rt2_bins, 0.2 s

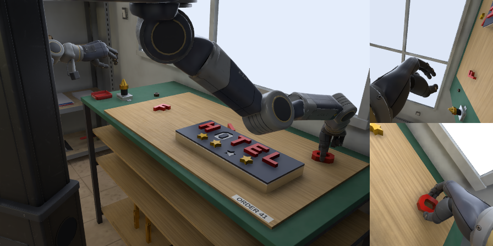R 541 -613 30, 0 0 -100, 99 -14 0, 45, tips 15 15 124, 24 75 125, 6 75 125, -10 41 62, -21 39 56. L 565 210 273, 82 0 -57, -36 78 -52, 22, tips 15 -28 124, 24 -65 126, 6 -65 125, -10 -40 66, -21 -39 60. Base. Camera -502 -443 533, 88 28 -39, 31 -95 1

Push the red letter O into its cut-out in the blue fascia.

0 128 128 128 128 128 128 175 128 130 128 128 128 128 128 128 128 128 128 126 128 128 127 128 128 128 128 128 128 197 128 128 128 128 128 128 128 128 128 128 128 128 128 128 128 128 128 128
